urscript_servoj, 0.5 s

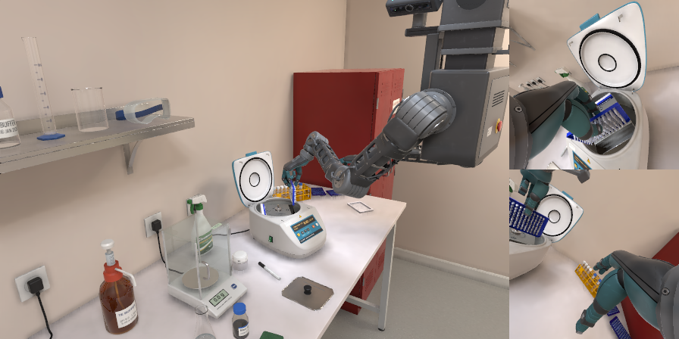R joints -2 40 -25 117 1 -43 40, 519 -209 246, 37 7 -93, 91 16 38, 96, tips 15 -12 123, 24 106 124, 6 106 125, -10 40 66. L joints 36 -1 -37 76 -18 -98 76, 614 85 262, 1 1 -100, -69 -73 -2, 13, tips 15 -30 125, 24 -58 126, 6 -59 125, -10 -43 56. Torso joints 669. Base. Camera -290 1218 798, 68 -67 -31, -71 -70 -3
servoj([-0.0385, 0.6923, -0.4375, 2.0490, 0.0228, -0.7566, 0.6902]) # right
rq_move(0) # right
set_thumb([0.015, -0.012, 0.123]) # right
set_index([0.024, 0.106, 0.124]) # right
set_middle([0.006, 0.106, 0.125]) # right
set_ring([-0.010, 0.040, 0.066]) # right
servoj([0.6207, -0.0227, -0.6522, 1.3206, -0.3083, -1.7138, 1.3350]) # left
rq_move(221) # left
set_thumb([0.015, -0.030, 0.125]) # left
set_index([0.024, -0.058, 0.126]) # left
set_middle([0.006, -0.059, 0.125]) # left
set_ring([-0.010, -0.043, 0.056]) # left
set_torso([0.669])
set_base([0.000, 0.000, 0.0000])

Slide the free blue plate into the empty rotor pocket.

set_index([0.024, 0.105, 0.124]) # right
set_middle([0.006, 0.107, 0.125]) # right
servoj([0.5677, -0.0016, -0.6469, 1.3641, -0.3208, -1.6706, 1.3830]) # left
rq_move(254) # left
set_thumb([0.017, -0.053, 0.117]) # left
set_index([0.022, -0.046, 0.121]) # left
set_middle([0.005, -0.049, 0.121]) # left
set_base([0.000, 0.000, 0.0004])
